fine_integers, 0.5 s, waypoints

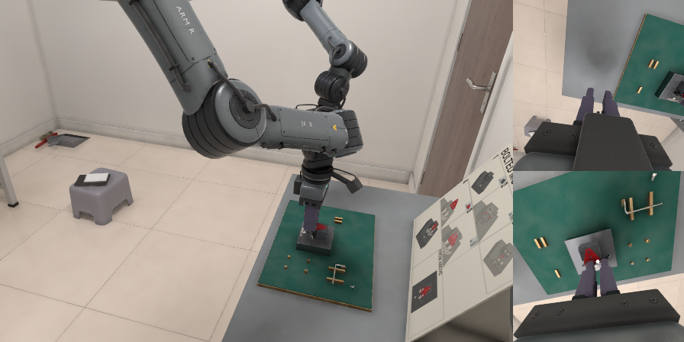R 357 -37 71, 0 0 -100, -12 -99 0, 12. L 361 202 122, 0 0 -100, 0 -100 0, 20. Base. Camera 380 -804 629, -18 85 -49, 97 22 3
35692,-3736,7062,-31338,1883,-36,1221,36112,20165,12186,31410,4,34,1966,0,0,0

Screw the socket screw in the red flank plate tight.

36300,-4816,7126,-27159,-15778,-71,1221,36161,20166,12226,31411,4,38,1966,3,0,0
